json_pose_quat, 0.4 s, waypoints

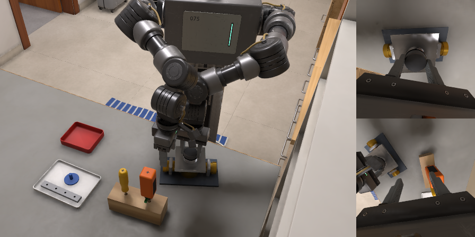R 644 -106 266, 0 0 -100, 97 -24 0, 64. L 496 -36 118, 0 0 -100, -21 -98 0, 48. Base. Camera 1359 -41 1094, -73 -4 -69, -9 100 3
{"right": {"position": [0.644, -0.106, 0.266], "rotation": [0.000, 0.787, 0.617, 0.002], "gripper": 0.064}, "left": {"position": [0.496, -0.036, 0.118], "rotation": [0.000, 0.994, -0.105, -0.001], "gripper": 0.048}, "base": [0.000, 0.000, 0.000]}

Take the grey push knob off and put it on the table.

{"right": {"rotation": [0.001, 0.787, 0.617, 0.003]}, "left": {"position": [0.494, -0.036, 0.145], "rotation": [0.000, 0.995, -0.105, 0.000], "gripper": 0.036}}
